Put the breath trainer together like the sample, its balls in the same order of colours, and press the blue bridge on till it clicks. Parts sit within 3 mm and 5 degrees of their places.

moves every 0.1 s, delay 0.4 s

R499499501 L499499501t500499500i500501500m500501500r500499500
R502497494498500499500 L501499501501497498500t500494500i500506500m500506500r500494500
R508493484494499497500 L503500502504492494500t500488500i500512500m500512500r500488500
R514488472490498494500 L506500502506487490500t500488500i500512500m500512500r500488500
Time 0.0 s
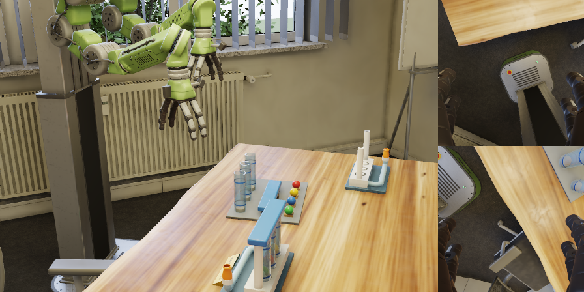C519 R470607607501600500567499426126t518426647i518574647m482574647r482426647e409561652 L486590698500600498442499418126t518574647i518426647m482426647r482574647e431556746

R518483463487497492500 L509500502507482486500t500491500i500511500m500511500r500489500
R520479457485497491500 L511500501506480482500t500494500i500511500m500511500r500489500
R521477456484497490500e507502493 L512500500504480480500t500495500i500511500m500511500r500489500e496513497
R521475457484498490500e504499496 L511500498502480479500t500495500i500511500m500511500r500489500e495511498
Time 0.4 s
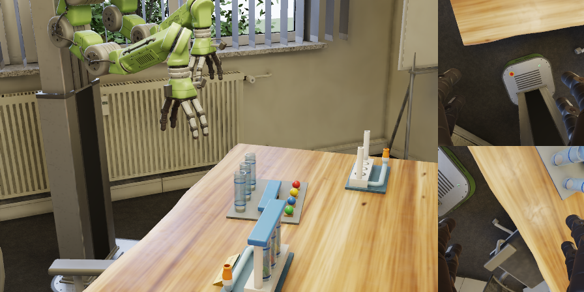C519 R472605603504600495567493426126t518426647i518574647m482574647r482426647e410562651 L487590698505600502448504415115t518565647i518435647m482435647r482565647e431557746

R520472458484498491500 L511500497500481479500t500494500i500511500m500511500r500489500
R519469459484499491500 L510500495498482478500t500493500i500511500m500511500r500489500
R518468460483499491500 L510500494496483477500t500492500i500511500m500511500r500489500
R517467461483499491500 L508500492493484477500t500491500i500512500m500512500r500488500
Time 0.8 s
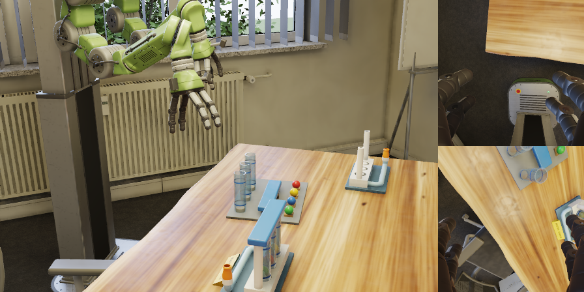C519 R481597584517595475568471433126t518426647i518574647m482574647r482426647e414563647 L493590698528595513477520405093t518557647i518448647m482448647r482552647e430562744

R516465462484499491500 L507499490491486477500t500491500i500510500m500510500r500490500
R514467468486499491500 L505497490491488479500t500491500i500505500m500505500r500495500
R511472474488499493500 L503495492491491483500t500490500i500503500m500503500r500497500
R506481484491500495500 L501495495493495489500t500499499i500503499m500503499r500497499
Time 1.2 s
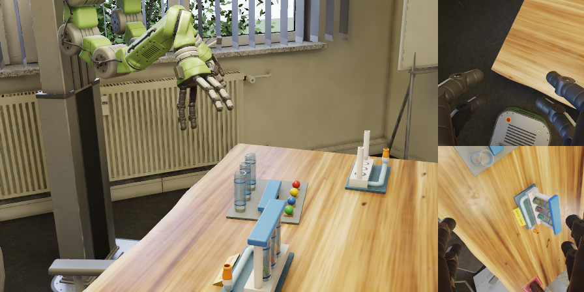C519 R490583565529583453564446445126t518426647i518574647m482574647r482426647e419562641 L498590695554581520512517402069t518547647i518462647m482462647r482538647e428570743

L500497499497498495500t500486497i500523494m500523494r500477494
Lt500497500i500501500m500501500r500499500
R499499502 Lt500496501
hold
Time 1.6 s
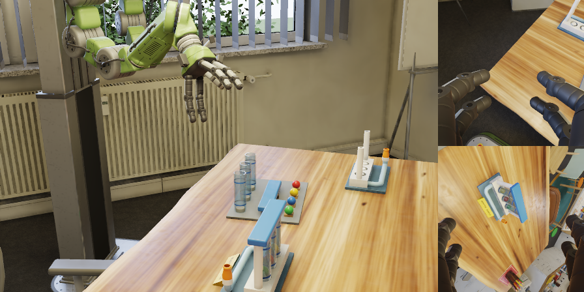C519 R495572553537572441559433455126t518426647i518574647m482574647r482426647e422562637 L500588691570569519527500404053t518536647i518468647m482468647r482532647e426575743

hold
Lt500499500
R499498502 L499500502
hold
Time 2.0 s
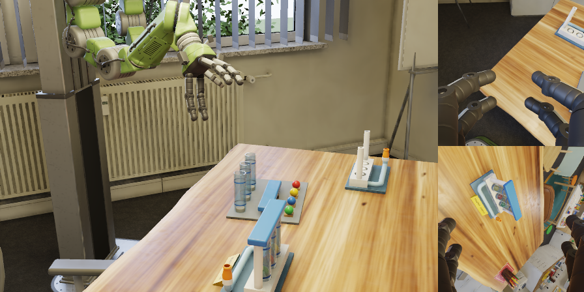C519 R495571553537571440558432456126t518426647i518574647m482574647r482426647e422562637 L500588691570568519527500404046t518532647i518471647m482471647r482529647e426575743

hold
L499499502
hold
B501500499
B506499491
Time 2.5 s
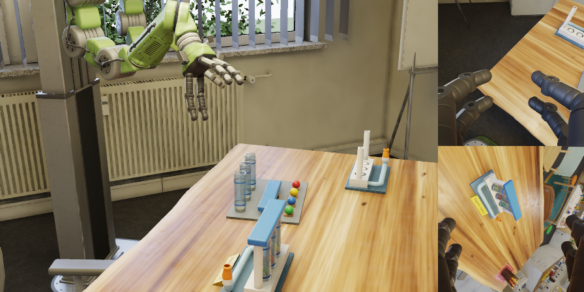C519 R495571553537571440558432456126t518426647i518574647m482574647r482426647e422562637 L500588692570568519527500404046t518531647i518469647m482469647r482531647e426575744

B515498477
B526497461
R502502499 B535496448
B543494437
B548492429
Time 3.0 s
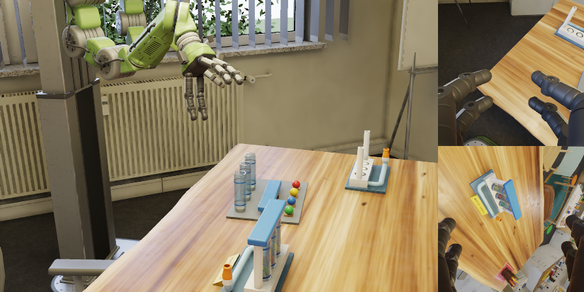C519 R494571551537570439557431455126t518426647i518574647m482574647r482426647e422562635 L501588690571568518525500403046t518531647i518469647m482469647r482531647e429575742

B550492424
B551492423
B549492426
B544493433
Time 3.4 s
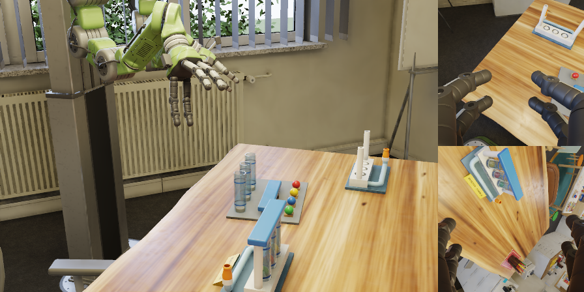C519 R482571531527570434550431447126t518426647i518574647m482574647r482426647e424562625 L510588667573568507510500401046t518531647i518469647m482469647r482531647e449575728

B537494442
B529496455
B521497469
B510499485
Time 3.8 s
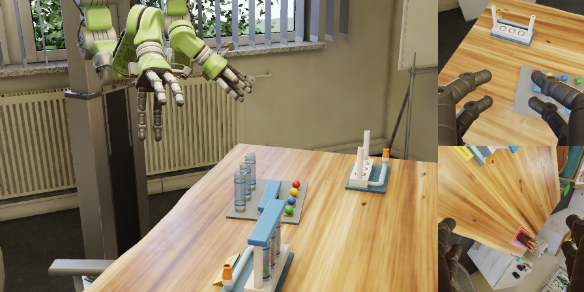C519 R460571507512571430537432437126t518426647i518574647m482574647r482426647e423562611 L517588633572568492489500401046t518531647i518469647m482469647r482531647e469575707

hold
hold
hold
hold
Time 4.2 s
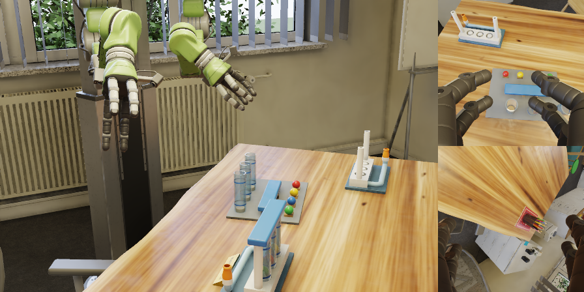C519 R446572495504571429529432433126t518426647i518574647m482574647r482426647e422562605 L517588614571568483477500403046t518531647i518469647m482469647r482531647e477575696

hold
hold
hold
hold
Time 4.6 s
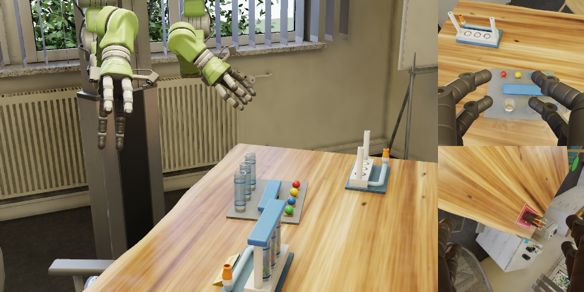C519 R445571497504570429529431433126t518426647i518574647m482574647r482426647e422562605 L517587616571568483477500403046t518531647i518469647m482469647r482531647e477575696

hold
R500499502 L500500502
R500504501e501505499 L500505501e500506499
R500512501e500513499 L500513501e500513499
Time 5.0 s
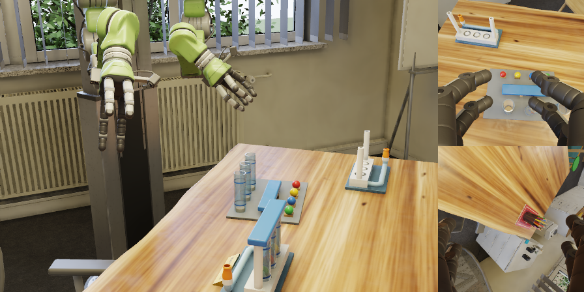C519 R446571495504571429529432433126t518426647i518574647m482574647r482426647e422562605 L517588614571568483477500403046t518531647i518469647m482469647r482531647e477575696

R500520501e500520500 L500520501e500520500
R500525501e500523501 L500524501e500523501
R500526502e500525501 L500526501e500524501
R500524502e500525500 L500525502e500524500
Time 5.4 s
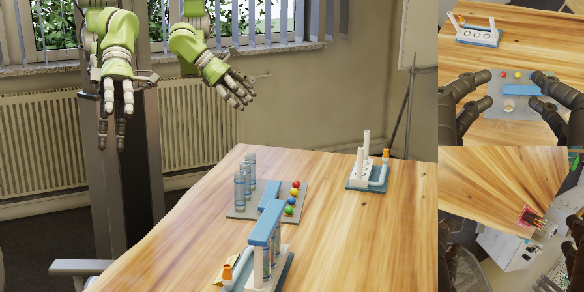C519 R445573496504570429529432433126t518426647i518574647m482574647r482426647e422565605 L517589615571568483477500403046t518531647i518469647m482469647r482531647e477578696

R500522502e500524500 L500524502e500524500
R500522501e500523500 L500523502e500524500
R500523501e500524500 L500523501e500524500
R500523501e500524500 L500523501e500524499
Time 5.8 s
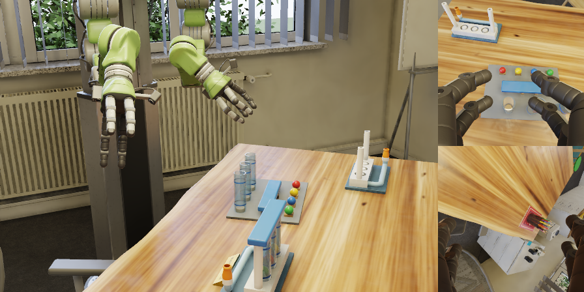C519 R445582495503571429529432433126t518426647i518574647m482574647r482426647e422572606 L517598615571568483477500403046t518531647i518469647m482469647r482531647e477585697

R500522502e500524500 L500523501e500524499
R500521502e500523499 L500522502e500523499
R500517502e501521498 L500518502e500521498
R500510501e501515498 L500511501e500515498
